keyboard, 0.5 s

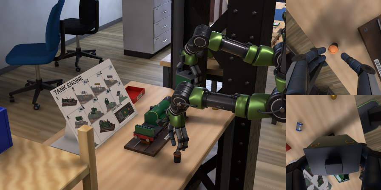R 189 708 1657, 0 100 0, 66 0 -75, 84, tips 0 -51 145, 12 51 147, -12 51 147. L 119 834 1323, 6 99 -12, -41 14 90, 37, tips 0 28 145, 12 -27 146, -12 -27 147. Base. Camera 1756, -1 42 91, 100 2 0

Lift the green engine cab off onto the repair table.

R> d48 f89 w52 e5 x15 L> x1
